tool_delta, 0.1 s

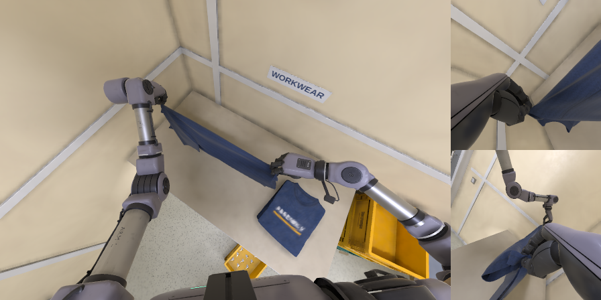R 195 569 130, -32 94 11, -89 -34 30, 0, tips 12 46 121, 21 56 126, 5 58 126, -11 48 122, -29 50 109. L -299 567 451, -22 97 14, -55 0 -83, 0, tips 15 -52 119, 21 -57 124, 5 -56 124, -11 -54 121, -30 -54 109. Base. Camera 1007, 0 93 36, 100 0 0

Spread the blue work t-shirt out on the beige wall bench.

R500501498500500500500t508534478i498474487m500484492r500500500l500500500 L500500498t506473482i498520491m500509495r500500500l499499500 B500500500
